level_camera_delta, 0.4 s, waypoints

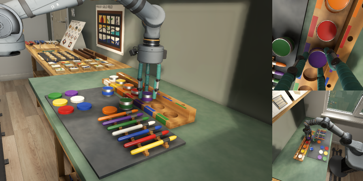R 61 305 809, -1 100 0, -4 0 100, 50. Base. Camera 1158, 2 34 94, 100 -5 0

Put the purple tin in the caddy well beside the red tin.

R500511500500500500491
